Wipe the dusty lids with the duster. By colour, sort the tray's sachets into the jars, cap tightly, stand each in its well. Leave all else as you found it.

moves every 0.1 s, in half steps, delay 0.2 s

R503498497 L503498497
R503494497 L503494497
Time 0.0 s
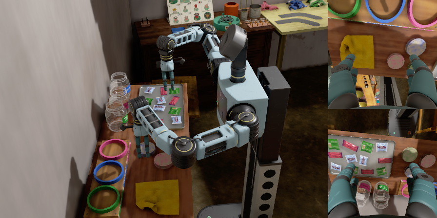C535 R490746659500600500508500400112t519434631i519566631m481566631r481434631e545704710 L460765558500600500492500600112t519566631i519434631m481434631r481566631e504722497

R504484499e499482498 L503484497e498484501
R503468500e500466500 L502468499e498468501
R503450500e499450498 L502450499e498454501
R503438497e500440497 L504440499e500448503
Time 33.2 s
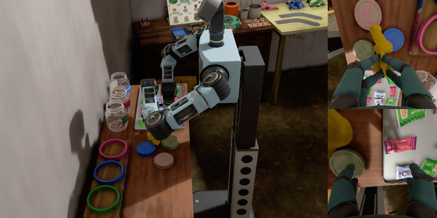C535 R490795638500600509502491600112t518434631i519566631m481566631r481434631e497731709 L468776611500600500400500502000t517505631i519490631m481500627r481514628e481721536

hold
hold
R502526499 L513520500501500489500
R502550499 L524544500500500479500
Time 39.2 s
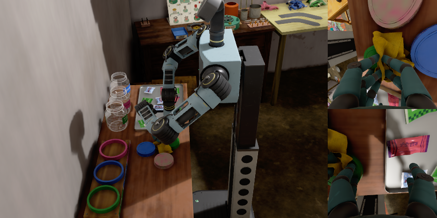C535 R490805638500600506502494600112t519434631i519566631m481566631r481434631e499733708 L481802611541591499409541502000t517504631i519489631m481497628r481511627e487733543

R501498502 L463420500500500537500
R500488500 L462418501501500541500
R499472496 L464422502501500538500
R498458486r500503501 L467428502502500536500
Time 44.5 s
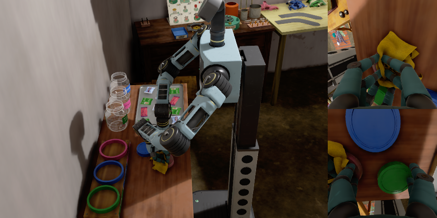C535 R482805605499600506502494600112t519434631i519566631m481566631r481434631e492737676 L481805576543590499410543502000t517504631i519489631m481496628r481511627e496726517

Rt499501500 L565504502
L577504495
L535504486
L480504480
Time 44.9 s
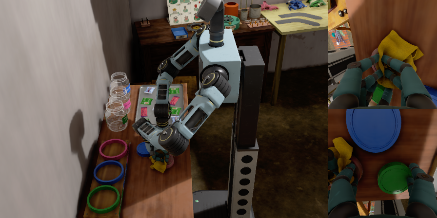C535 R481805605500600506502494600112t518434631i519566631m481566631r481434631e492737676 L483805578542591499409543502000t517504631i519489631m481496628r481511627e495726518

L438504492
L428504509
Rt500502501 L469504516
L523504512
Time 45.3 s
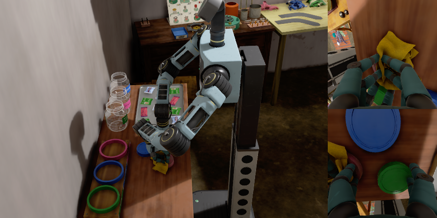C535 R482805605499600506502494600112t518434631i519566631m481566631r481434631e492737676 L481805576543590499410543502000t517504631i519489631m481496628r481511627e496726517

L566504504
L578504496
L535504486
L479504481
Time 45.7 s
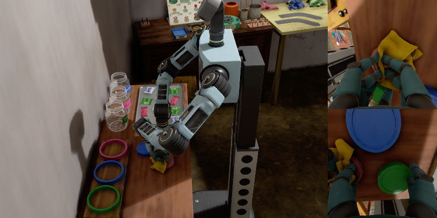C535 R481805605500600506502494600112t518434631i519566631m481566631r481434631e492737676 L483805578543590499410543502000t517504631i519489631m481496628r481511627e496726518

L438504492
L423504508
L442504515
L468504512
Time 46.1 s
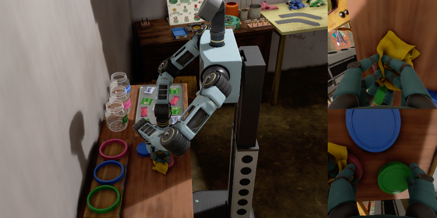C535 R482805605499600506502494600112t519434631i519566631m481566631r481434631e492737676 L481805576543590499410543502000t517504631i519489631m481496628r481511627e496726517

hold
hold
hold
hold
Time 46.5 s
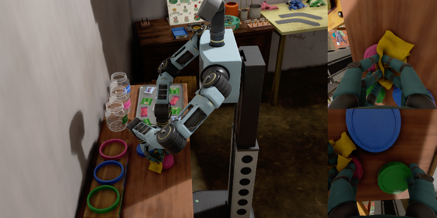C535 R481805605499600506502494600112t519434631i519566631m481566631r481434631e492737676 L475805578543590499410543502000t517504631i519489631m481496628r481511627e493727521

hold
hold
hold
hold
hold
hold
hold
Rt499501501
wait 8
Rt500502500
hold
hold
hold
hold
hold
hold
hold
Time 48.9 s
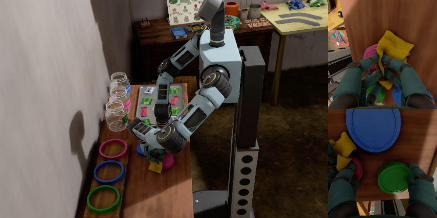C535 R481805605500600506502494600112t519434631i519566631m481566631r481434631e492737676 L475805578543590499410543502000t517504631i519489631m481496628r481511627e493727521

Rt500501501
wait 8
L494496500
L490488498
L482470497500500506500
L476450497501500510500
L472434498501500520500
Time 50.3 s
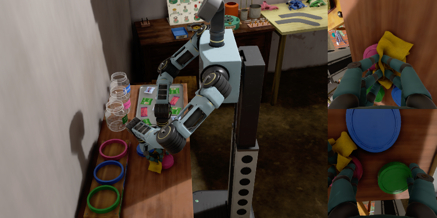C535 R481805605500600506502494600112t519434631i519566631m481566631r481434631e492737676 L474804578543590499410543502000t517504631i519489631m481496628r481511627e493726521

R503504503t500502500 L469426500502500530500
R503498503 L466422503500500537500
R503486503 L464420504500500540500
R503464503 L466422503501500538500
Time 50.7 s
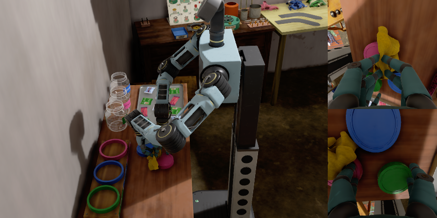C535 R481805605500600506502494600112t519434631i519566631m481566631r481434631e492737676 L468793577530595499405530502000t517504631i519489631m481496628r481511627e493722517

R501444502 L469426503503500537500
R501440502t500499500 L474440504502500530500
R504452502 L484458503500500521500e501478489
R503472503 L491476502e498484494
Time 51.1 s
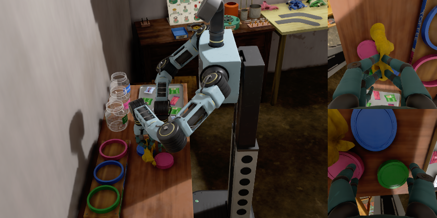C535 R481798605500600508502492600112t519436631i519566631m481566631r481434631e490736676 L462780577508600500400508502000t517505631i519489631m481496628r481511627e494715512

R501488502 L497490503500500506500
R501496502
hold
hold
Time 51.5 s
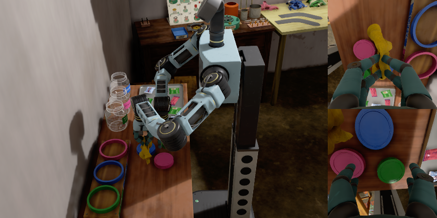C535 R481794605500600509502491600112t519434631i519566631m481566631r481434631e489734676 L460776578501600500400501502000t517505631i519489631m481496628r481511627e495712510

hold
hold
hold
hold
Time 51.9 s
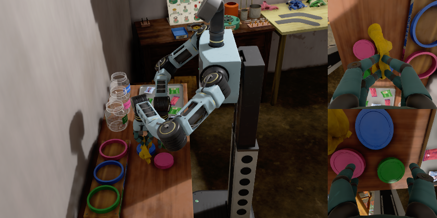C535 R481794605500600509502491600112t519434631i519566631m481566631r481434631e489734676 L460776578500600500400500502000t517505631i519489631m481496628r481511627e495712510

hold
hold
hold
hold
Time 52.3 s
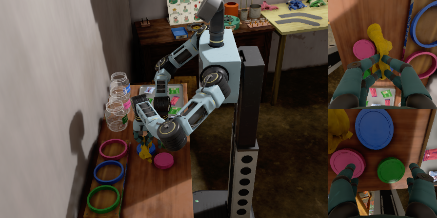C535 R481794605500600509502491600112t519434631i519566631m481566631r481434631e489734676 L460776578501600500400501502000t517505631i519489631m481496628r481511627e495712510

R502498517500502500500t500502500i500498500m500498500r500502500 L507500489500510500500
R498498538t500512500i500488500m500488500r500511500 L511502472500524500500
R497498571498504501500t500512500r500511500 L516504444500546500500
R494498600497506500500t500511500i500489500m500489500r500511500 L522504421500564500500
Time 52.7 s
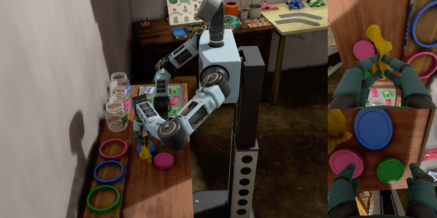C535 R481794606500600509502491600112t519436631i519565631m481565631r481436631e489734677 L460776577501600500400501505000t517505631i519489631m481496628r481511627e495712510

R492498620497508500500t500511499i500490499m500490499r500510499 L527504406500576500500
R490498630497508500500t500511500i500489500m500489500r500510500 L529506399500582500500
R491498634497508500500t500512500i500489500m500489500r500510500 L528506394498586501500
R490498635497508500500t500512500i500488500m500488500r500511500 L528506394498588501500
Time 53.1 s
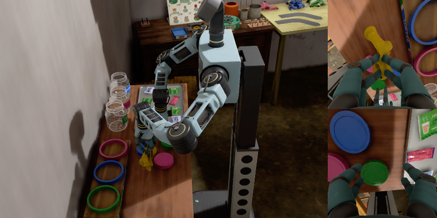C535 R480793623500600507506493600083t519451631i519550631m481550631r481449631e490733692 L463777563501600500409500542000t517505631i519489631m481496628r481511627e504708502

R490498635497508500500t500512500i500489500m500489500r500511500 L530506393498588501500
R490498635497508500500t500505500i500489500m500489500r500511500 L530506393499588498500
R492496636497508500500t500505500i500495500m500495500r500510500 L530508393499586498500
R491496634498510501500i500495500m500495500r500505500 L528510397498584501500
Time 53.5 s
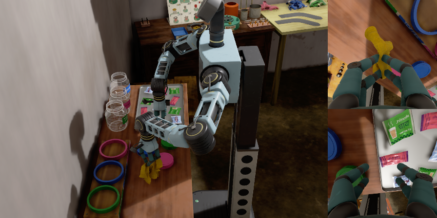C535 R478793646500600504511496599056t519466631i519538631m481538631r481461631e498727713 L468778544500600500442500581000t518505631i519489631m481496628r481511627e518702493

R490496635498510501500i500496499m500496499r500504499 L524524411498572501500
R491498634497508500500t500510498i500484497m500484497r500514497 L520544431498558501500
R490498633497508500500t500504499i500495499m500495499r500506499 L512570456500538500500
R490498624497508500500t500499500i500501500m500501500r500499500 L506592479
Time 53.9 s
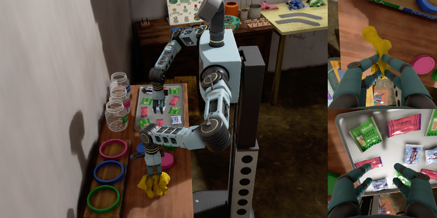C535 R476792669500600502516498599046t519469631i519531631m481531631r481469631e510718730 L472781527500600500484500599000t519505631i519489631m481496628r481511627e531696490

R492498599i500506501m500506501 L502604493
R495498570498504501500 L502602499
R498498541 L503584500498500501500
L503562500
